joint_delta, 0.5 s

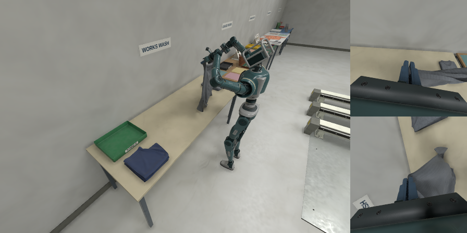R joints 118 42 -71 98 -98 103 -35, 499 -202 604, 64 -2 -77, -77 1 -64, 3. L joints 122 52 -78 108 -98 80 -132, 508 186 611, 79 -18 -59, -22 -98 1, 4. Torso joints 501. Base. Camera -185 1534 1110, 48 -61 -62, -80 -61 -2

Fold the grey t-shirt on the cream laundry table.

R574446517385449494427498 L553463525396498482431502 B500500500
